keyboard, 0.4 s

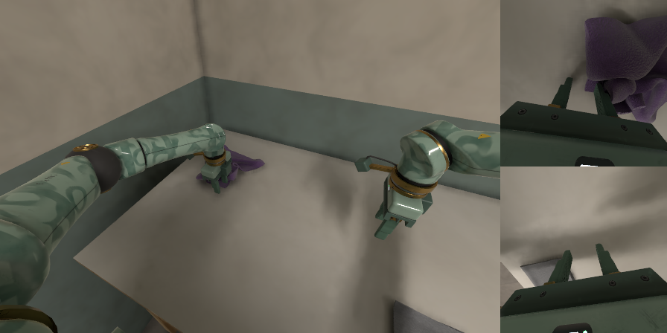R 299 409 283, 0 100 0, 45 0 90, 46. L -103 532 531, 4 100 7, 42 -8 90, 42. Base. Head 26 40. Camera 1352, 0 64 77, 100 0 0

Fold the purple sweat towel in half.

L> d6 w14
